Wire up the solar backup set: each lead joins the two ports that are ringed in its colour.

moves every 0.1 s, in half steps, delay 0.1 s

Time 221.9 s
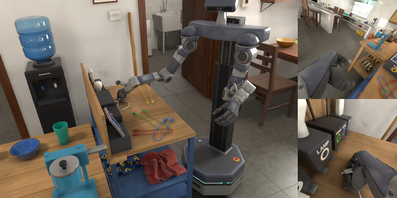C528 R429705642459590484464500593015t513525606i517568607m507543568r490542559l478541553e521670671 L577667513418557504504500600060t515491625i521416626m504415625r488415622l472413609e625682602

Rt506495501i500498501m500500505r500497504l501498504
R506492500t504498500i500498500m500500502r500498504
R515472504t500501500m499500503r500500505l500500504
R520462509t497505500r500501503
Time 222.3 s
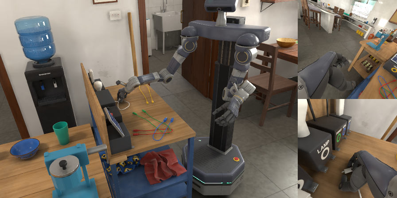C528 R430704641460590484464500593021t521519607i517567608m507543573r490539564l479539558e522671671 L577667513418557504504500600060t515491625i521416626m504415625r488415622l472413609e625682602

R526470511t496506499m500500501e511504513
R523482508t498506499
Rt499503499i500497499
R504498501t500509497i502489496m500500498r500500498l501500498
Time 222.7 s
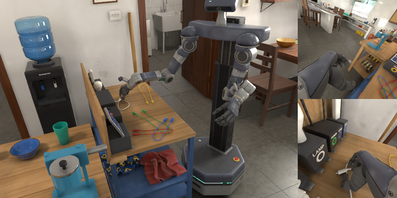C528 R434699643459590484464500593014t517526606i517567608m506543574r490540566l478539560e524672674 L577667513418557504504500600060t515491625i521416626m504415625r488415622l472413609e625682602

Rt500501500i500500501m499500500r501500500l501500500
Rt500504499i500497499m500500499r500500499l501500499
R502498501499496502500t500497502i499506502m500500501r500500501l500500501
R501498502499488502500t500498501m500500501
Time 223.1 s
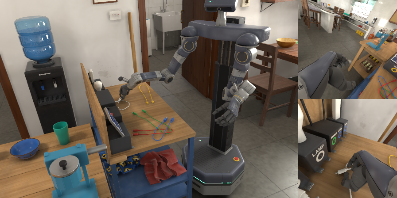C528 R434699643459590484464500593007t517530605i518562607m506543573r490540565l479539559e524672674 L577667513418557504504500600060t515491625i521416626m504415625r488415622l472413609e625682602

R501498504500480500500
R500498506500472500500
R500500506500468500500
R500500506500466500500
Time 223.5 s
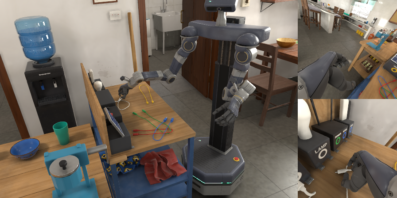C528 R434699644462590477448500586012t517528606i518566608m506543574r490540566l479539560e528674677 L577667513418557504504500600060t515491625i521416626m504415625r488415622l472413609e625682602

R500498506500464500500
R500498506500464500500e523504525
R502498507500466500500
R500498506499466502500
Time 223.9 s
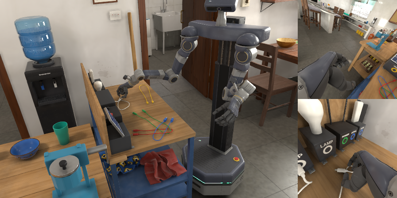C528 R434699645470590468427500569012t517528606i518566608m506543574r490540566l479539560e534675681 L577667513418557504504500600060t515491625i521416626m504415625r488415622l472413609e625682602

R499500504499468502500
R498504499500474500500
R492510492500482500500
R486518482500490500500
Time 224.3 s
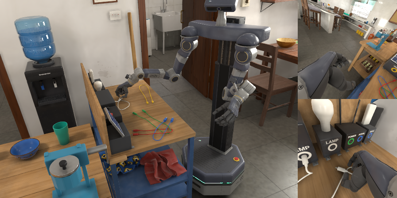C528 R434700645477590463415500553012t517528606i518566608m506543574r490540566l479539560e537676684 L577667513418557504504500600060t515491625i521416626m504415625r488415622l472413609e625682602

R489522480
R496520491
R502514499
R504510501
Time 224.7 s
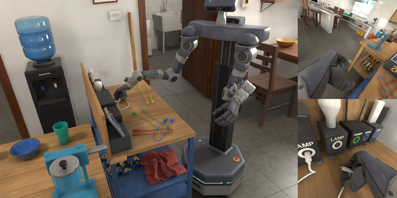C528 R431705642479590462413500549012t517528606i518566608m506543574r490540566l479539560e535675684 L577667513418557504504500600060t515491625i521416626m504415625r488415622l472413609e625682602

R502506501
hold
hold
Rt500501500i500499500
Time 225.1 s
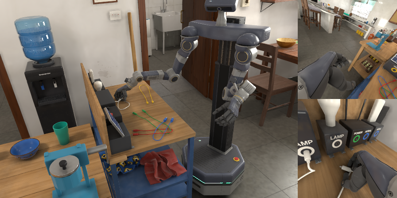C528 R431705642479590462413500549012t518528606i518566608m506543574r490540566l479539560e535675684 L577667513418557504504500600060t515491625i521416626m504415625r488415622l472413609e625681602

R502502501t500505500i501495500
R502500501
Ri501495500
Rt499499500i500495500
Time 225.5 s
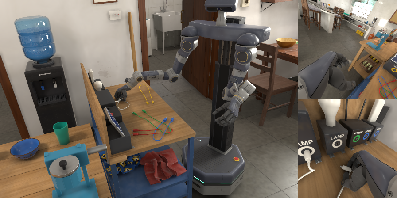C528 R432705642479590462413500549007t518530606i518562608m506543574r490540566l479539560e535675684 L577667513418557504504500600060t515491625i521416626m504415625r488415622l472413609e625682602

Ri500495500
Rt500502499i500498499
Rt501510496i502492495m500500498r500500498l500500498
R502498501t502518492i503486491m500500497r500500497
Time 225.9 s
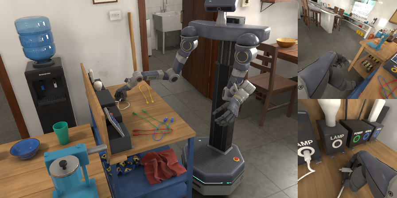C528 R431705642479590462413500549005t518530606i519558608m506543574r490540566l479539560e535675684 L577667513418557504504500600060t515491625i521416626m504415625r488415622l472413609e625682602

R502486501t502522489i504482488m500500497l501500497e494496507
R502468501500504500500t501517491i502486492m500500497r500500497e487492509
R502446501500514500500t501517491i503486492m500500497r500500497l501501498
R502434499500522500500t501517490i503485491m500500497l501500498
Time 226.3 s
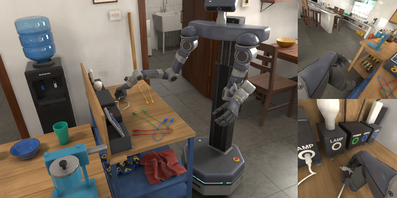C528 R431701642478590463414500551000t519535606i519556606m506543570r490540562l479539556e534675685 L577667513418557504504500600060t515491625i521416626m504415625r488415622l472413609e625682602

R501434498501534498500m500500497r500500497l500500498
R501444498502546499500t502518489i504483490m500500497l500500498
R501460498502550499500t502519488i504483489m500500497r500501497l500500498
R501478498501550498500m500500497l500501498e454476471
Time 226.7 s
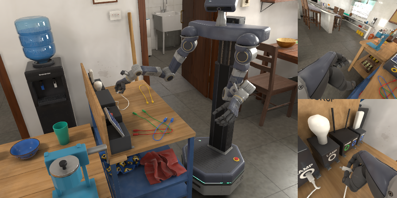C528 R431688642469590471432500574000t518535606i519556606m506543566r490540559l479540554e526671681 L577667513418557504504500600060t515491625i521416626m504415625r488415622l472413609e625682602

R499496498502546499500m500501498r500501498l500501498
R497510497502540499500
R489522493501532498500m500501499r499501499l500501499
R480528491500526500500
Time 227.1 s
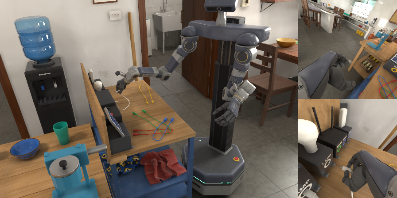C528 R430689642462591483460500592000t518535606i519556606m506544564r490541557l479541552e518667674 L577667513418557504504500600060t515491625i521416626m504415625r488415622l472413609e625682602

R475526491500516500500
R479522492500506500500r500501499
R489512495
hold
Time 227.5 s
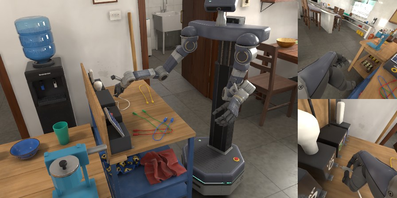C528 R424694640461591488470500595000t518535606i519556606m506545563r490542556l478542551e513664669 L577667513418557504504500600060t515491625i521416626m504415625r488415622l472413609e625682602

hold
hold
R487498495t502520487i504481487
R473498491500502500500t503522485i505479485
R473498491
